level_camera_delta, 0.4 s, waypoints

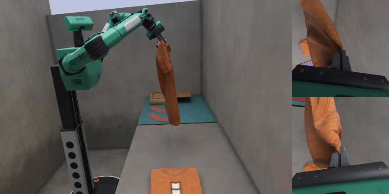R 110 49 1354, 57 77 29, 81 -58 -8, 3. L 140 49 1698, 52 76 -39, 81 -58 -6, 3. Base. Camera 840, -2 28 96, 100 8 0

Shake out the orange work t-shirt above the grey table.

R499499500500500500497 L498499500500500500497 B500500500
